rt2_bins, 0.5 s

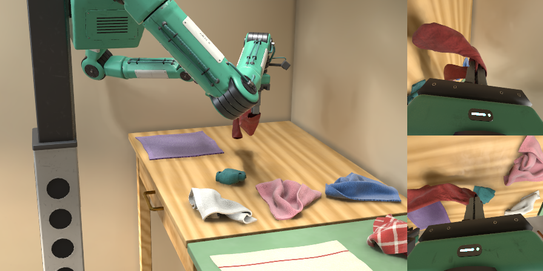R 502 -20 360, -2 -1 -100, 2 -100 1, 2. L 524 165 362, 84 -31 -44, 45 -6 89, 4. Base. Camera -136 -1748 846, 25 92 -30, 97 -26 0

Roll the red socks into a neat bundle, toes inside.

0 127 129 154 126 127 73 248 144 128 136 127 126 128 252 128 128 128
